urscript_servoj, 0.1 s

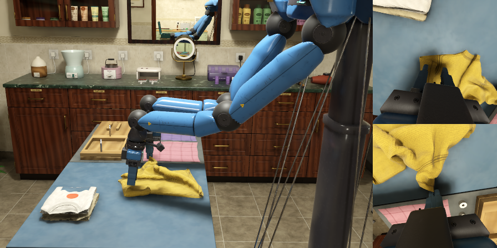R joints 1 25 71 0 -96 -91, 585 -225 49, 0 0 -100, 100 0 0, 2. L joints -22 38 49 -5 -81 22, 632 8 50, 13 3 -99, -1 -100 -3, 34. Torso joints 725. Base. Camera 473 1234 644, -3 -95 -30, -100 2 2
servoj([0.0185, 0.4332, 1.2445, 0.0012, -1.6789, -1.5846]) # right
rq_move(251) # right
servoj([-0.3894, 0.6585, 0.8596, -0.0789, -1.4144, 0.3897]) # left
rq_move(161) # left
set_torso([0.725])
set_base([0.000, 0.000, 0.0000])

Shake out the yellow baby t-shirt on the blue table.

servoj([0.0183, 0.4329, 1.2451, 0.0013, -1.6796, -1.5832]) # right
rq_move(253) # right
servoj([-0.3854, 0.6852, 0.7665, -0.0881, -1.3596, 0.4023]) # left
rq_move(157) # left
